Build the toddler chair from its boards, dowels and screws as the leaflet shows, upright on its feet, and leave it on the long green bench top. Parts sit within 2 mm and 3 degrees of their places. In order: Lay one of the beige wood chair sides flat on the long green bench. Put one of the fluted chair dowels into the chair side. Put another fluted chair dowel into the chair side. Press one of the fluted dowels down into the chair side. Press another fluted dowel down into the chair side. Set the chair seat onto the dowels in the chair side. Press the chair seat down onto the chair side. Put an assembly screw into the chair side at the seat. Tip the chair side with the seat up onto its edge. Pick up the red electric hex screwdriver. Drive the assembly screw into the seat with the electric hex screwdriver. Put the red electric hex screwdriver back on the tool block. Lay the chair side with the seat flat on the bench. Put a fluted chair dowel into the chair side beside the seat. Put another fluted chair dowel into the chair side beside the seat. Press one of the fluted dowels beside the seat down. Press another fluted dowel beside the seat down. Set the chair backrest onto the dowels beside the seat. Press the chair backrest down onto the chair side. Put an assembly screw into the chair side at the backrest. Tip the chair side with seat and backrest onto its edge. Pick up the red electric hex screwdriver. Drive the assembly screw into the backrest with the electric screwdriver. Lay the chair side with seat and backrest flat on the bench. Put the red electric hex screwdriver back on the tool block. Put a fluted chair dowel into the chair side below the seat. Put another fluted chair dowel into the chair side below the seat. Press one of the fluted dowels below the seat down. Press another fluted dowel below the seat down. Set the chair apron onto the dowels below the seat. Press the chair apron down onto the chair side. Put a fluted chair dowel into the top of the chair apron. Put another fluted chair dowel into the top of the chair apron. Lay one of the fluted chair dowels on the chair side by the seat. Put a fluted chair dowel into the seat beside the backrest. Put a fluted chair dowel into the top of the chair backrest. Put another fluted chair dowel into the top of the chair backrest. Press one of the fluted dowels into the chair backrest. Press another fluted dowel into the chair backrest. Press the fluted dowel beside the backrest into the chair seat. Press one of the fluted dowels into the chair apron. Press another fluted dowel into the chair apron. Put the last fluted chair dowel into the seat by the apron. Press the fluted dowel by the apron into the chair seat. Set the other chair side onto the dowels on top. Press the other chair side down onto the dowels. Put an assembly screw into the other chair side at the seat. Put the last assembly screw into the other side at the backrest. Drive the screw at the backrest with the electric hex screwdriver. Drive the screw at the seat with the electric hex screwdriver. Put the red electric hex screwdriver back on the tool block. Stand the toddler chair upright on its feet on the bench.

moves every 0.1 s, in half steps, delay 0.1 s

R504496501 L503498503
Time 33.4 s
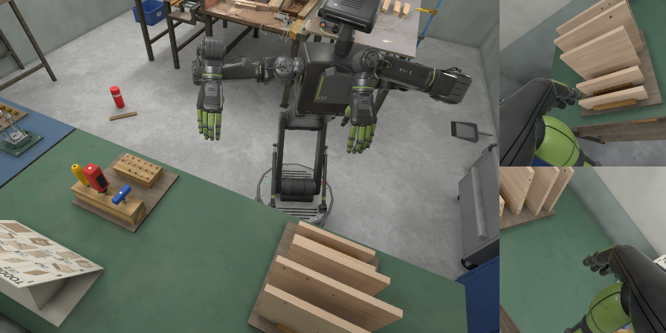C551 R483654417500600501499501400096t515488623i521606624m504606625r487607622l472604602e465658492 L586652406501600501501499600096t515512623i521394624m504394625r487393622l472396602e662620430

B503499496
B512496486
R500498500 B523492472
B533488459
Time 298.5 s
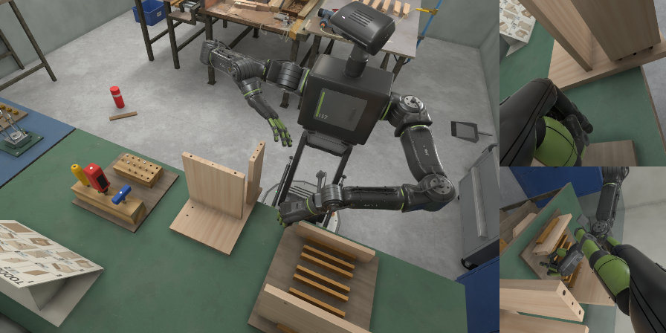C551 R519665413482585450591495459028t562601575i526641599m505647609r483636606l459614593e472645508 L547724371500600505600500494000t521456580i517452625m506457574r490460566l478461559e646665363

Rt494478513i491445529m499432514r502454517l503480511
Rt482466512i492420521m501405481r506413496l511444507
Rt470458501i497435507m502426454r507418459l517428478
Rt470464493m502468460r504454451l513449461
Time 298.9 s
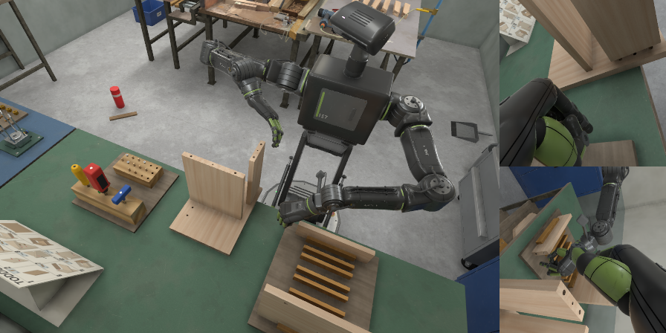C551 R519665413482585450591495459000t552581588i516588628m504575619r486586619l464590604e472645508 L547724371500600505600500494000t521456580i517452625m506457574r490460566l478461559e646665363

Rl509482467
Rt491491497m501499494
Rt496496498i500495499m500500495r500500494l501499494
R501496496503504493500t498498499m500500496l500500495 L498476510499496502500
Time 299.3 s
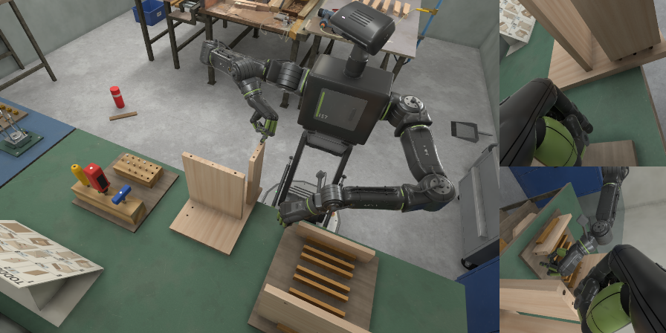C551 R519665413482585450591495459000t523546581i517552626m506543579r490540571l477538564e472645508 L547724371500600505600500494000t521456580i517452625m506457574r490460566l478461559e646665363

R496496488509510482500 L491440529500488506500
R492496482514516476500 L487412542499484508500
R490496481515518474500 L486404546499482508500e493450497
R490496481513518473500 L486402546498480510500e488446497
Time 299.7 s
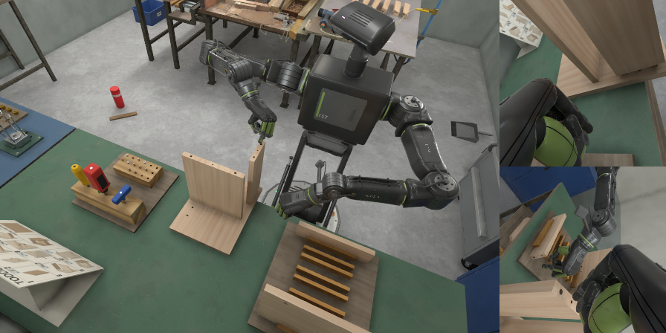C551 R518665410489589456587487452000t521544580i517547624m506543575r490540566l477538560e472644506 L545713376496600505600504501000t521456580i517452625m506457574r490460566l478461559e646661362

R491496479513518473500 L486404546500482511500e482450501
R491498479513518473500 L485404548501482509500
R490496481513518473500 L486402546499482508500
R490496481513518473500 L486404546498482510500
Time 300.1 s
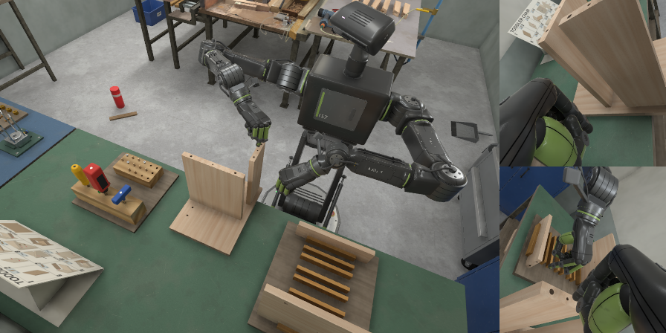C551 R516665406503594466576476439000t521544580i517547624m506543575r490540566l477538560e471643503 L541693386489599503598511515000t521456580i517452625m506457574r490460566l478461559e643650362

R492496482513518473500 L486406546498482510500
R492496482513518473500 L486404546500480511500e465436516
R490498481513516473500 L485404548500480511500
R493498484511512478500 L485406548498482510500
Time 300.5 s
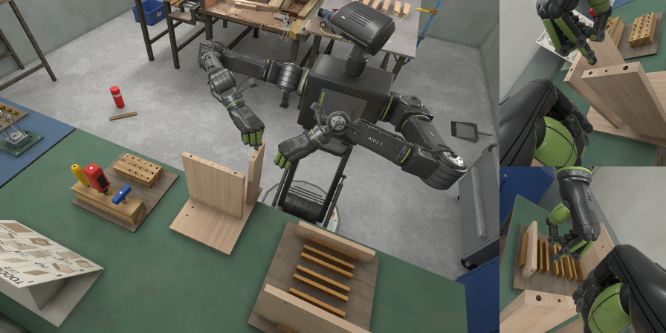C551 R514664403517595474563469429000t521544580i517547624m506543575r490540566l477538560e471642501 L537675394482598499595517527000t521456580i517452625m506457574r490460566l478461559e636637365

R499498493 L482408549499480508500
R503496499501502498500 L474432554498478510500
R504496501 L461472560497474514500
L452520554498474514500e420478543
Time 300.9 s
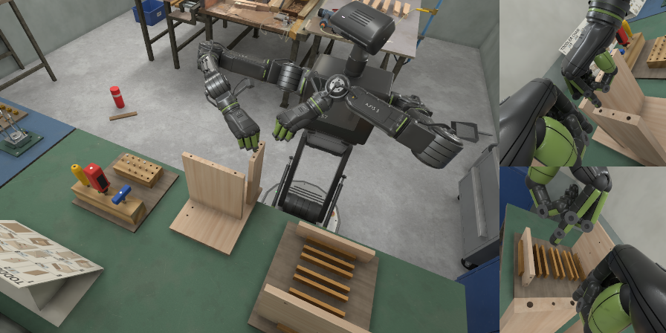C551 R513664400527594478554467422000t521544580i517547624m506543575r490540566l477538560e471642499 L532654405475597494587525542000t521456580i517452625m506457574r490460566l478461559e626624371

L452560545499478513500e422498538
L467560530499486508500e443502529
L487532512e474500516
L501504503499498502500
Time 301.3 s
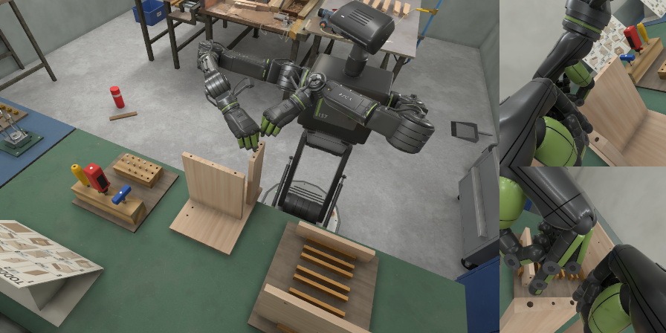C551 R513664400527594478553467422000t521544580i517547624m506543575r490540566l477538560e471641499 L521663415468594488577533555000t521456580i517452625m506457574r490460566l478461559e611622379

L506498500
hold
hold
hold
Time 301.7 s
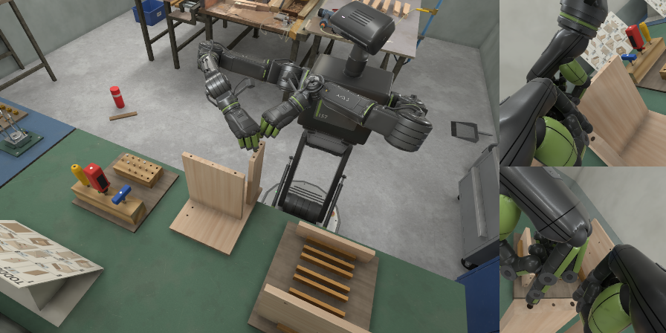C551 R513664400527594478554467422000t521544580i517547624m506543575r490540566l477538560e471641499 L521664415468594488576533556000t521456580i517452625m506457574r490460566l478461559e610621380

R501500503
hold
L504498501
hold
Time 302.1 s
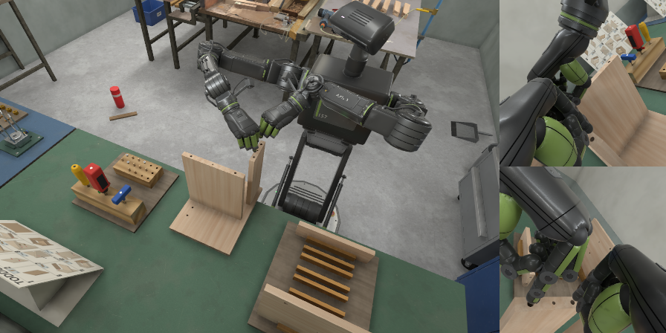C551 R513664400527594478554467422000t521544580i517547624m506543575r490540566l477538560e471642499 L521664415468594488576533556000t521456580i517452625m506457574r490460566l478461559e610621380

hold
R502498494 L504504491
R500500489 L507508483
R502500490 L508504486
hold
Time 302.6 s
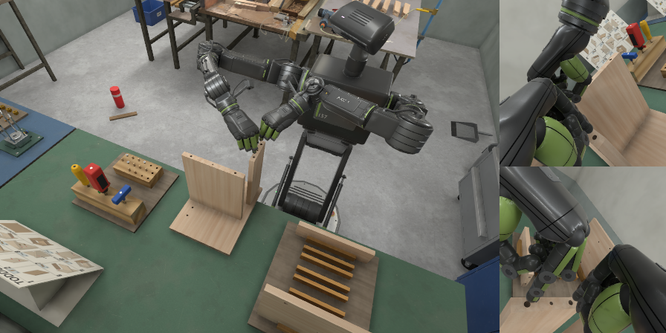C551 R513665399527594478553467422000t521544580i517547624m506543575r490540566l477538560e471641498 L521665413468594488576533556000t521456580i517452625m506457574r490460566l478461559e611622379

hold
hold
L501498503
hold
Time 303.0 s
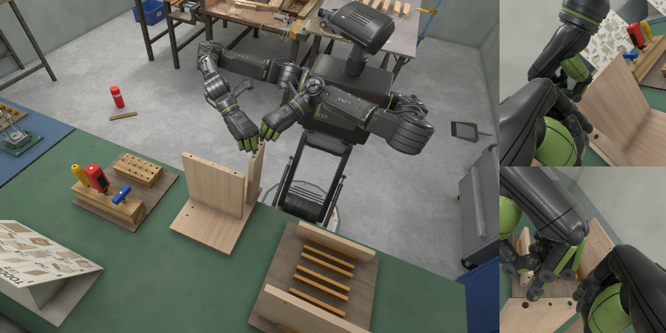C551 R513665399527594478554467422000t521544580i517547624m506543575r490540566l477538560e471641498 L522665412468594488576533556000t521456580i517452625m506457574r490460566l478461559e612622378

hold
R504496500
R504496500 L504498501
hold
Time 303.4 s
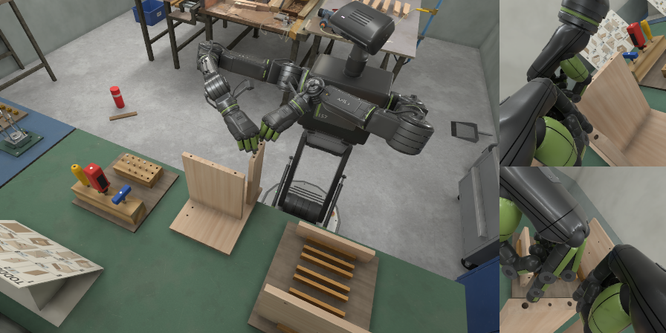C551 R513664398527594478554467422000t521544580i517547624m506543575r490540566l477538560e471641497 L521665412468594488576533556000t521456580i517452625m506457574r490460566l478461559e612623378

hold
R501510503 L504508501
R501520503 L504520501
R501522503e500504504 L504520501
R502516501e501498503 L504514501
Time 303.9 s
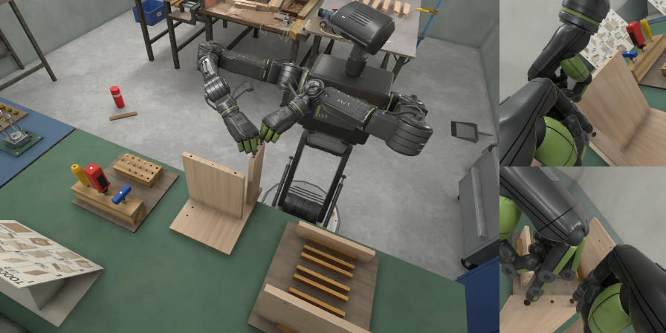C551 R513666399527594478553467422000t521544580i517547624m506543575r490540566l477538560e471642498 L522667412468594488576533556000t521456580i517452625m506457574r490460566l478461559e611624378

R504512501 L504514501
R504512501 L504516501
R504518501 L504522501
R502522501 L501528498
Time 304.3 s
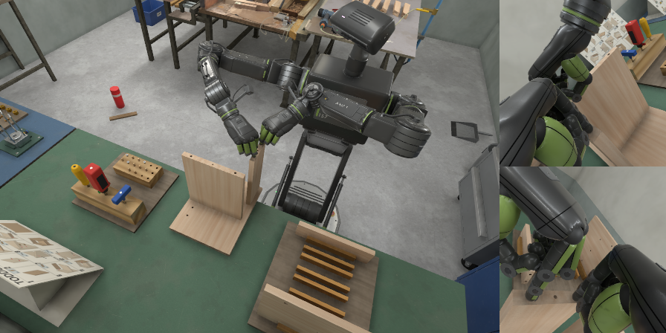C551 R513669399527594477553466423000t521544580i517546624m506543575r490540566l477538560e471642498 L522670413467594488576534556000t521456580i517452625m506457574r490460566l478461559e611625377

R503526499 L501532498i500501500
R503530499i500503501 L501538498
R503534499 L499542497
R501536498 L500546496i499500500
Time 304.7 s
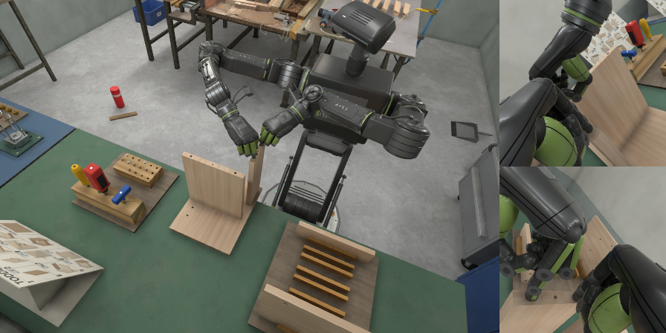C551 R513671399527593476553465423000t521544580i518546624m506543575r490540566l477538560e471643499 L522672413465593487575536556000t521456580i517452625m506457574r490460566l478461559e610627377

Ri499504501 L500544496
Ri499504501
R503530497i499505501 Li500502499
Ri499503501 Li500503499
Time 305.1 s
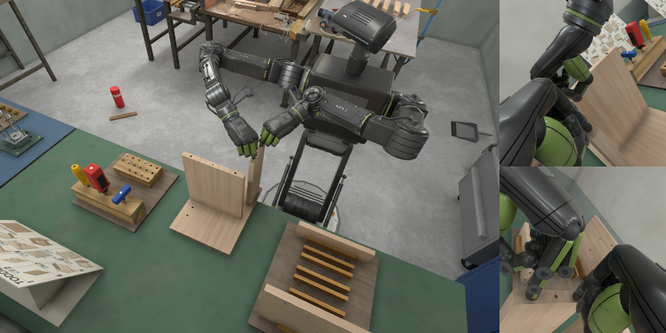C551 R513672399526593475553465423000t521544580i517546624m506543575r490540566l477538560e471643499 L522673413464592487575537555000t521456580i517450625m506457574r490460566l478461559e610628377

Li500503499
R504534500 L501544498
R505538504i499505502 L502550501
R506542507 L503552503i500503499e485512505
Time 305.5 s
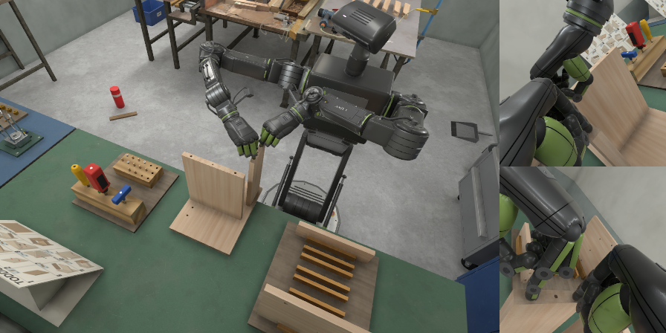C551 R513672399527593475553465423000t521544580i517546624m506543575r490540566l477538560e471643499 L522673413464592487574537556000t521456580i517451625m506457574r490460566l478461559e610628377

R507544505i499505501 L501554503i500503499
R505544498 L499554497
R496502494500500500500i499504501 L496502494500500500500
R498502495i500502501 Li501505498
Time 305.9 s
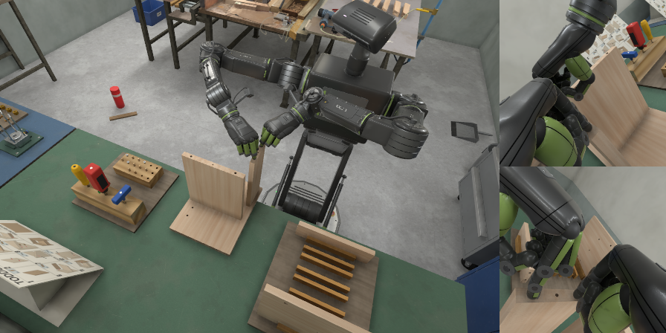C551 R513672400526593474553464423000t521544580i517550625m506543575r490540566l477538559e471644500 L523673414463592486574538556000t521456580i517449625m506457574r490460566l478461559e610628377

Ri500500501
Ri500498499 Li500501499
R506502500502500501500 Li500502499
R506504502i500498499 L506508502501500498500i500501499
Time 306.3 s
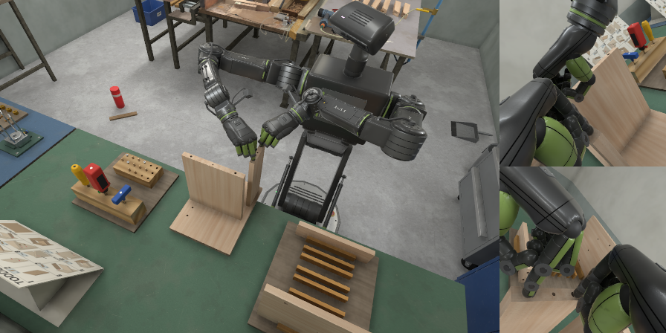C551 R512672399527593474552463423000t521544580i517551625m506543575r490540566l477538559e471645501 L521673413463592486574538556000t521456580i518455623m506457574r490460566l478461559e610627377

R507514505504498500500i500499500 L507520503502500494500
R508524507508498501500i500499500 L510534506503502493500i500501499
R512536509510498502500 L510548506504502489500i500500499
R513544505510496502500 L509556504505502487500i500500499
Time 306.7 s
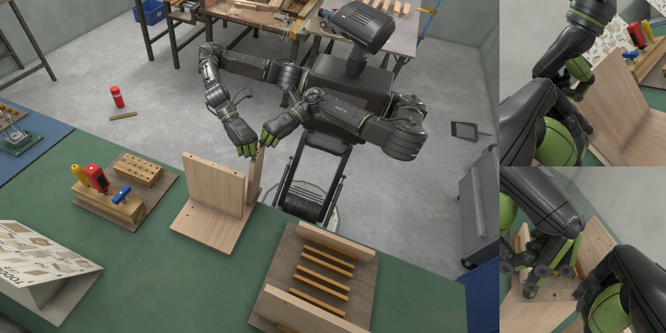C551 R512672399527593475552464423000t521544580i517550625m506543575r490540566l477538559e471644500 L522673413463592486574538556000t521456580i517453624m506457574r490460566l478461559e610628377

R508546497 L502558494i500500499
R501546487i501497499 L496558483i500500499
R497504492500500500500 L496504490501500498500i500500499
Ri501495498 L499504497i500499500
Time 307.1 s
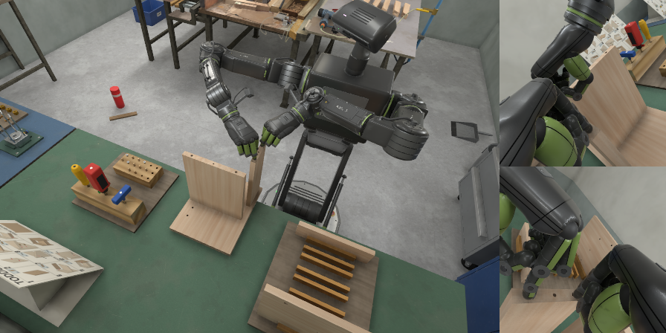C551 R513672399527593475552464423000t521544580i517551625m506543575r490540566l477538559e470644499 L523673414464592487574537556000t521456580i517451625m506457574r490460566l478461559e610629376

R503504499502500501500i500496499
Ri500496498 Li499497500
Li499497500
R503508503i501496498 L504510501i499496501
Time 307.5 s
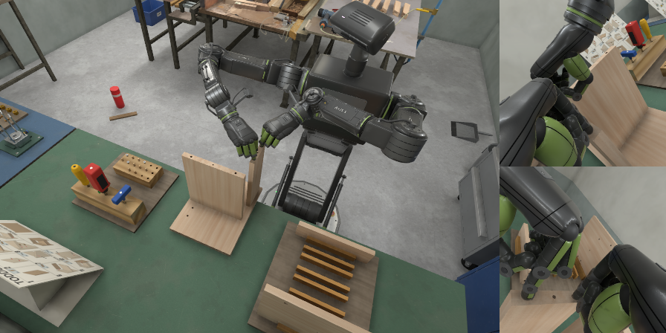C551 R512672399527593475552464423000t521544580i517548625m506543575r490540566l477538559e471645500 L522673413464592487575537556000t521456580i517453624m506457574r490460566l478461559e610629376

R504518506504500501500i501496499 L505522504501500496500i499496501
R505530509506498502500i500497499 L507536505502500494500i499495501
R507540509507496503500i501495498 L505548504503500493500i499494501
R507546505i501495498 L502556501504502491500
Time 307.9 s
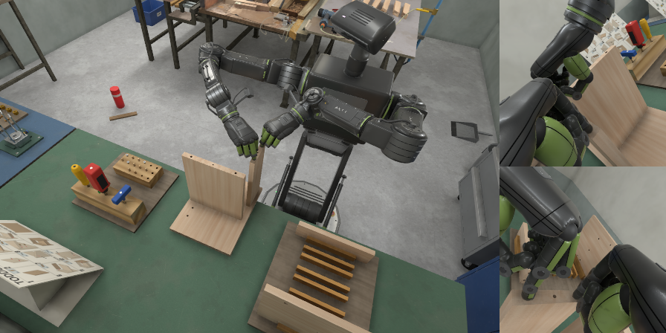C551 R513672399526593474552464423000t521544580i517549625m506543575r490540566l477538559e471645500 L523674414464592487574537556000t521456580i517451625m506457574r490460566l478461559e610629376

R503548497510498502500 L497556492i499495501e492516499
R494502493500500500500i501493498 L495502491500500500500
R494502493 Li499495501
R498504495500500500500i501494498 Li499497500
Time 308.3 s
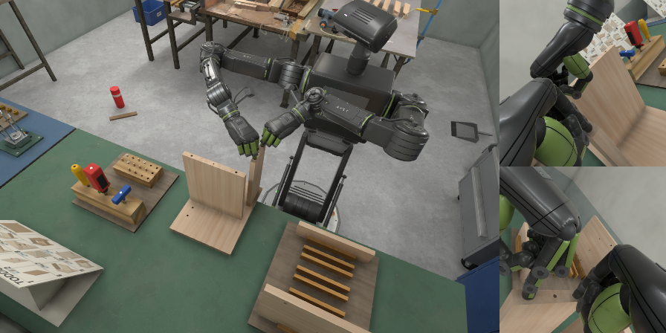C551 R513672400526593474552464423000t521544580i517548625m506543575r490540566l477538559e471645501 L523673414464592488575537556000t521456580i517449626m506457574r490460566l478461559e610629376

Ri500502501 L504508501
L504508501501500498500
R504506501 L502512501
R506516502504498500500i499503501 L502524501502500494500
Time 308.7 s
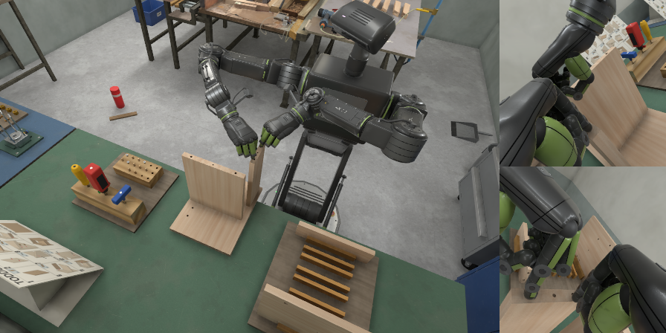C551 R512672399526593474552464423000t521544580i518545623m506543575r490540566l477538559e471645501 L522673413463592487574537556000t521456580i517449625m506457574r490460566l478461559e610629376

R509526506506498500500 L504538501503500493500
R510536506510498502500i499504501 L504552501503502488500
R512544503510496502500i499504501 L502560501i499497500
R502542494 L497562490505500487500
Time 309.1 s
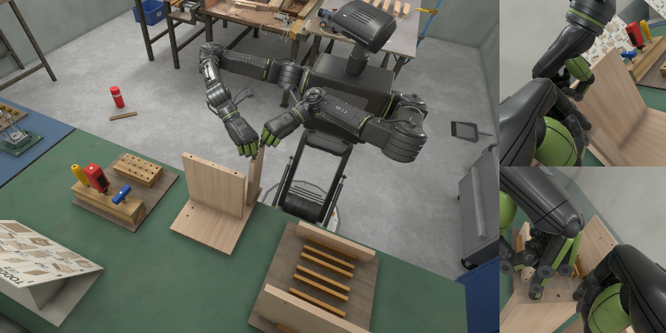C551 R513673400526593475552465422000t521544580i517547624m506543575r490540566l477538559e471645500 L523674414464592487574537556000t521456580i516446626m506457574r490460566l478461559e609629376

R494504493501500498500 L493502491501500498500i500500499
L494504493500500500500
R496506494i499504501 Li500501499
Ri499505502 Li500499500
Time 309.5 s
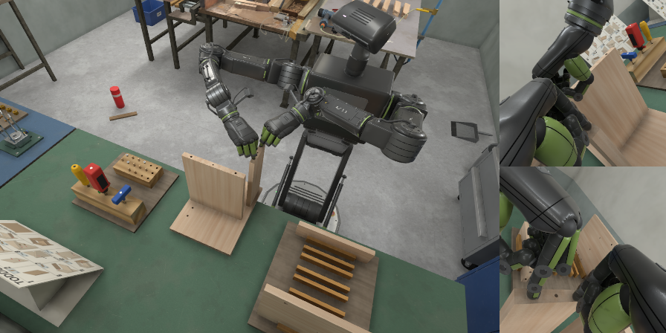C551 R512672399526593475552465423000t521544580i518545623m506543575r490540566l477538559e471645500 L522673414462592486574539555000t521456580i517449626m506457574r490460566l478461559e609630376

Li499500500
Ri499506502 Li500501500
R501514498502500501500i499506502 L501516498502500494500i500502499
R502524501504500501500 L503528499504500491500i501504498
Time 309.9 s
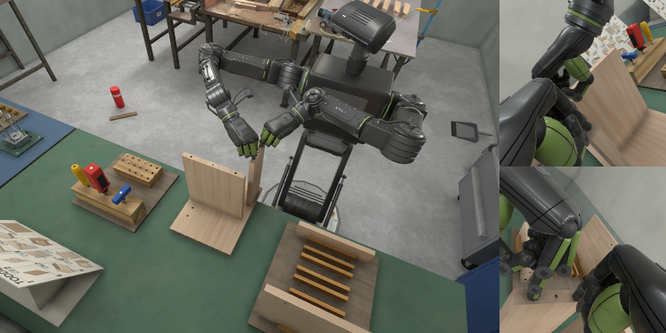C551 R513672399526593475552465423000t521544580i518546624m506543575r490540566l477538559e471645500 L522673414462592486574539555000t521456580i516447626m506457574r490460566l478461559e609630376

R502534501506498502500 L503544499504502489500i500503499
R504544501508496501500i499506502 L501558498505502487500i501506498
R501548496 L497562490i501508497
R495504491500500500500 L495502491500500500500i502510497
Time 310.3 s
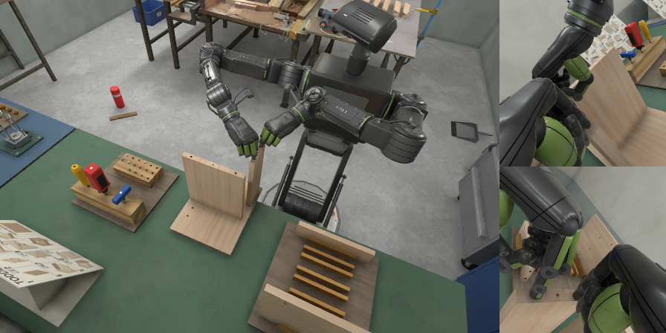C551 R513673400525593475553465423000t521544580i517548625m506543575r490540566l477538559e470645500 L523673415464592486574538555000t521456580i516443627m506457574r490460566l478461559e609630376

L492504493i502511497
Ri499504501 Li502511497
hold
Li501504498
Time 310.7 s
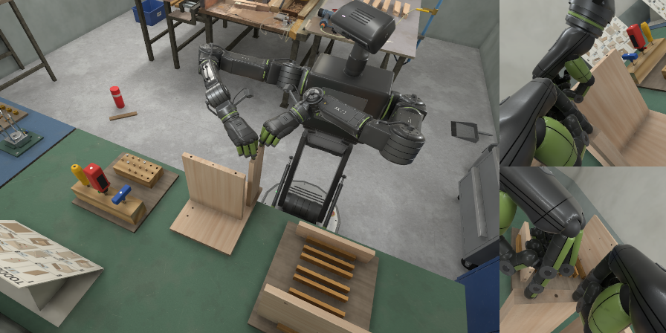C551 R512672399526593475553465423000t521544580i518547624m506543575r490540566l477538559e470645500 L522673413463592486574539555000t521456580i517453624m506457574r490460566l478461559e609631376

R496504494 L501504498
R495484491 L500478496i500505498
R496458488 L499444491e514468503
R500458489i499504501 L500418489e517458507
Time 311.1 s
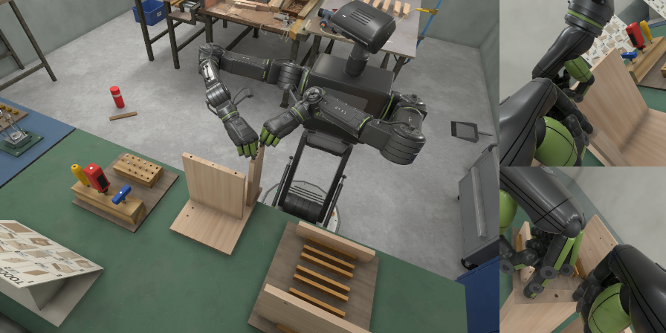C551 R512672399526593475553465423000t521544580i517547624m506543575r490540566l477538559e470645500 L522673414463592486574538555000t521456580i518453624m506457574r490460566l478461559e610630376

R507478499500500500500i500499500 L504414495i500499501e515456510
Ri500498499 L506440502
L505472504500500500500i499497501
hold
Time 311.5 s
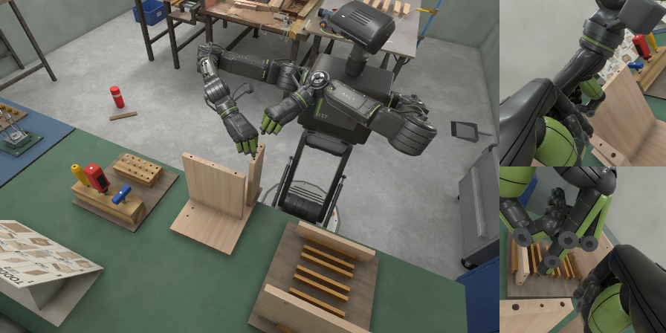C551 R512666398526593475553465422000t521544580i517549625m506543575r490540566l477538559e470643498 L522657412464592486575537555000t521456580i518455624m506457574r490460566l478461559e613622378

Ri500498500
R503498499
Ri500499500
Ri500501500
